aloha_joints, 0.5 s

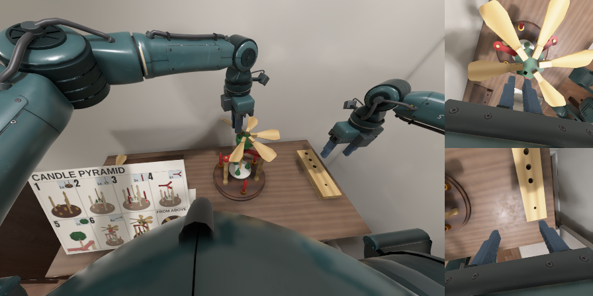R joints 92 84 -97 109 -92 86 26, 381 -428 223, 0 -1 -100, -2 -100 1, 70. L joints 104 -6 -102 66 110 -82 -10, 472 -100 294, -1 -4 -100, -98 -19 1, 15. Torso joints 439. Base. Head -7 48. Camera 108 -9 605, 66 -8 -74, -12 -99 0
[1.823, -0.097, -1.779, 1.151, 1.915, -1.435, -0.179, 0.14, 1.610, 1.471, -1.687, 1.907, -1.601, 1.498, 0.453, 0.64, 0.439, 0.000, 0.000, 0.000, -0.122, 0.837]

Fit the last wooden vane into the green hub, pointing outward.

[1.809, 0.278, -1.892, 1.462, 1.855, -1.327, 0.086, 0.18, 1.610, 1.471, -1.687, 1.907, -1.601, 1.499, 0.454, 0.64, 0.439, 0.000, 0.000, 0.000, -0.122, 0.837]
